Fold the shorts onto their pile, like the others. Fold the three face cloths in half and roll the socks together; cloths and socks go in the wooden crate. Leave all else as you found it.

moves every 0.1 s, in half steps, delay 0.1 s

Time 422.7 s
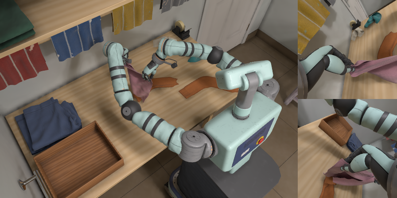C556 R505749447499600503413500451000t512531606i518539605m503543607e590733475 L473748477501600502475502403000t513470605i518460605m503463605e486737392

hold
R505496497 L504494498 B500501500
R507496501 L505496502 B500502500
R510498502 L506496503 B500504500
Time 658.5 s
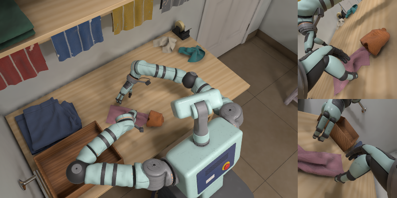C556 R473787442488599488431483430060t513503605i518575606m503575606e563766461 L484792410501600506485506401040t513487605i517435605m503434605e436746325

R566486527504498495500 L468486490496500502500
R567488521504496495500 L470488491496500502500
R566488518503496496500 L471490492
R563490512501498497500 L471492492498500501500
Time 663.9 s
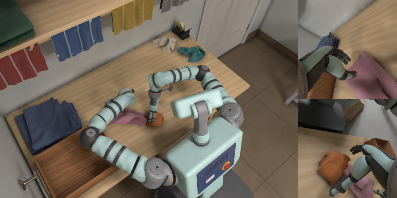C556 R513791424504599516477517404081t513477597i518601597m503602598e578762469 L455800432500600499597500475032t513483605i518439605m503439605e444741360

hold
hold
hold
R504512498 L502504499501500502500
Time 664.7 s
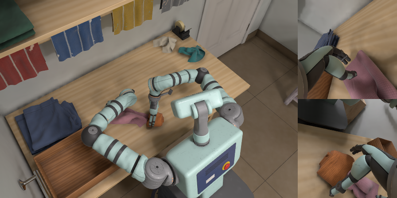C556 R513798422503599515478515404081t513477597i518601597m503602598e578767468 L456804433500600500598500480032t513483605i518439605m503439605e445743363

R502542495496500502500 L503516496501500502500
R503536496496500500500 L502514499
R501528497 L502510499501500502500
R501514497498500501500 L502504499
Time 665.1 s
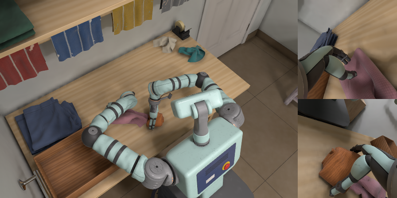C556 R513808422503599511478511403081t513477597i518601597m503602598e580775467 L455808433499600501598501480032t513483605i518439605m503439605e445745363

hold
hold
hold
L501498497
L501504497
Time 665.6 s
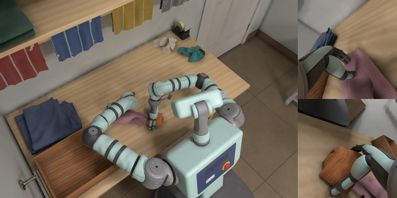C556 R513809421502599510478511403081t513477597i518601597m503602598e580777467 L455808433498600501598502480032t513483605i518439605m503439605e445746363

L502508499
L504506498
L504504498
L502502499
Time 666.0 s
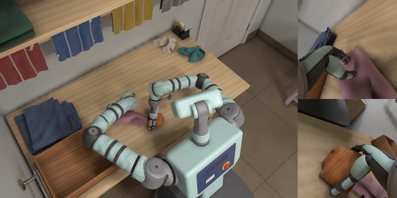C556 R513809422502599510478511403081t513477597i518601597m503602598e580777467 L456810433498600501598502479032t513483605i518439605m503439605e445747364

L501504497
hold
hold
hold
hold
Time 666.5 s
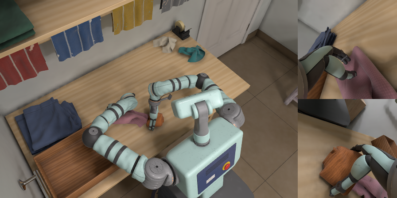C556 R513809421502599510478511403081t513477597i518601597m503602598e580777467 L456810433498600501598502479032t512483604i518438605m503438605e445747364

hold
L502502499t500495500i500505500m500505500
L504502498
L505502497t500495500
L507504496t500495500i500505500m500505500
L507502496t500495500i500505500
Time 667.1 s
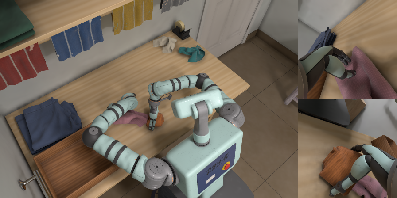C556 R513809421502599510478511403081t513477597i518601597m503602598e580777467 L456810433498600501598502479024t512479604i518442605m503443605e445747364

L507504496i500505500m500505500
L507504496t500496500i500505500m500505500
Lt501495500i500505500m500505500
L505504497i500506500m500505500
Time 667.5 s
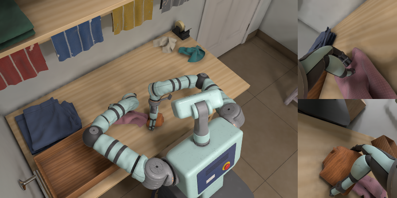C556 R513809421502599510478511403081t513477597i518601597m503602598e580777467 L457810433498600501598502479014t512475605i518448605m503449605e446747364

L507504496t500495500i500506500m500505500
L507504496t500495500i500506500m500505500
L507502496t500495500i500506500m500504500
L505504497t500494499m500505500
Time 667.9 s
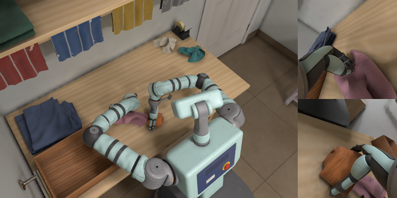C556 R513809421502599510478511403081t513477597i518601597m503602598e580777467 L458810432498600501598502479004t513471605i518454606m503454605e446746365

L504504498t500492499i500501499m500505500
Lt500496499i500500499m500505500
Lt501494498i500503499m500501499
L504504498t502480493i499513495m501506497
Lt504467485i498520490m501509494
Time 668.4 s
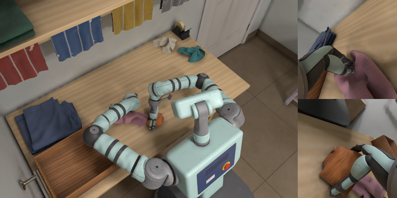C556 R513809421502599510478511403081t513477597i518601597m503602598e580777467 L459810432498600501598502480003t512473606i517457606m503458606e446746365

Lt506461479i497525486m501513493
L501502497
hold
Rt500504502i500495503m500495503
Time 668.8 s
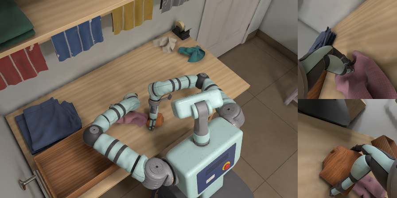C556 R513809421502599510478511403081t513477597i518601597m503602598e580777467 L459810432498600501598502479000t512470605i518458605m504458606e446746365

Rt500511506i500490506m500489506
Rt500512507i500489507m500488507
Ri500489506m500488505
Rt500506503i500488504m500488502
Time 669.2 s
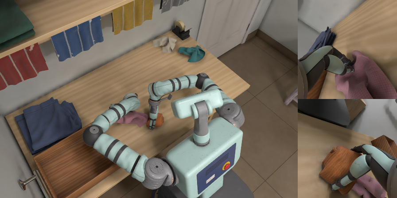C556 R513809421502599510478511403081t513487602i518592603m503591604e580777467 L459810432498600501598502479000t512470605i518458605m504458606e446746365

Rt500509502i500488502m500488500
Rt500511501i500489500m500489499
Rt500512501i500490500m500488500
Ri500490499m500488500
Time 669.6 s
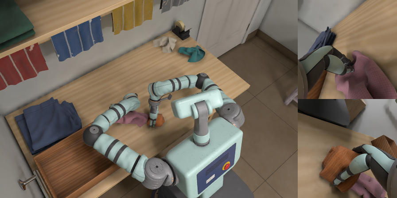C556 R513809421502599510478511403068t512496604i518577606m503577605e580777467 L459810432498600501598502479000t512470605i518458605m504458606e446746365

Rt500507499i500496500m500495500
Rt500505499i500496500m500496500
Rt500508499i500496500
Rt500508500i500492499m500495499
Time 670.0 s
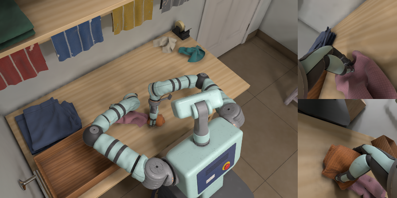C556 R513809421502599510478511403051t513505605i517570605m504568605e580777467 L459810432498600501598502479000t512470605i518458605m504458606e446746365

Rt501522497i500483497m500490498
Rt503533492i500476494m500485497
Rt502526493i500481496m500487498
Rt501510497i500491499m500491499
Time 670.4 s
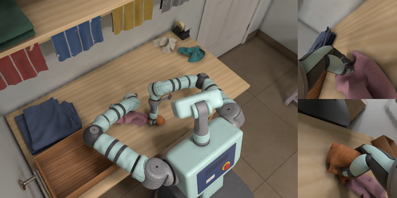C556 R513809421502599510478511403014t514527602i518552602m504557603e580777467 L459810432498600501598502479000t512470605i518458605m504458606e446746365

Rt500502499i499495500m500494500
Rt500500501i499497500m500496500
Rt500500501m500497501
Rt500500501i500498501m500497501
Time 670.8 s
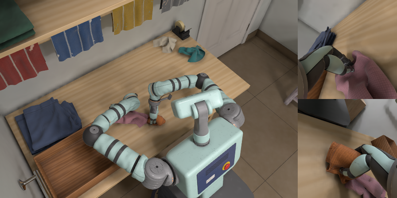C556 R513809421502599510478511403015t513523603i517551604m503552604e580777467 L459810432498600501598502479000t512470605i518458605m504458606e446746365

hold
Rt500501500m500497500
hold
Rm500497500
hold
Rt500501500
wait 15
R502488499 L501492497
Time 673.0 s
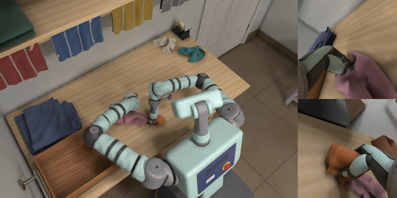C556 R513809421502599510478511403017t513520605i517550605m503549606e580777467 L459810432498600501598502479000t512470605i518458605m504458606e446746365

R502476499 L501482497
R502468499 L502470499
R502462499 L502462499
R501460497 L499460498
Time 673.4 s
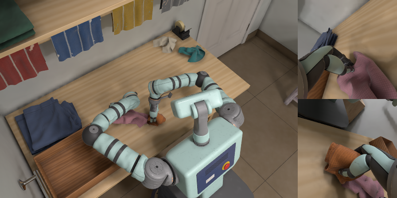C556 R513804422502599510478511403017t513520605i517550605m503549606e580774468 L459806432498600501598502480000t512470605i518458605m504458606e446744364

R501462497 L499464498
R502468499 L500468500498498501500
R502474499 L500472500
R502484499 L502482499500500500500
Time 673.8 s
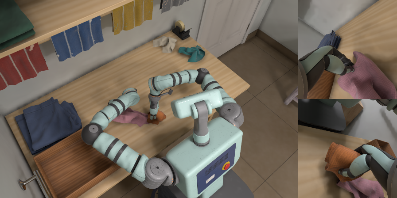C556 R513796421502599510478511403017t513520605i517550605m503549606e579768469 L458799432498600500598502480000t512470605i518458605m504458606e446739364

hold
hold
hold
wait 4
R502484499 L502486499
